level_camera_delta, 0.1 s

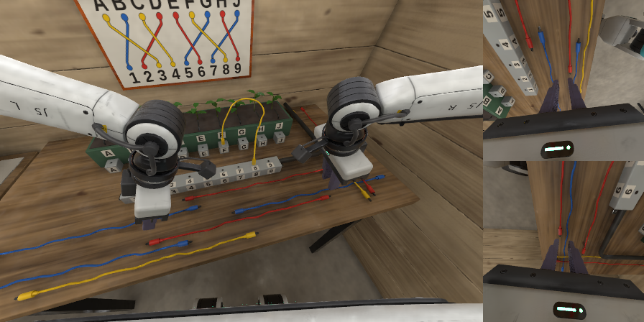R 246 367 258, 31 94 13, -18 -8 98, 24. L -214 366 151, -41 91 -9, 31 5 -95, 23. Base. Camera 463, 0 74 67, 100 0 0

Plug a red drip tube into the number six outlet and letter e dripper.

R507528497497493485500 L495528482493504512500 B500500500
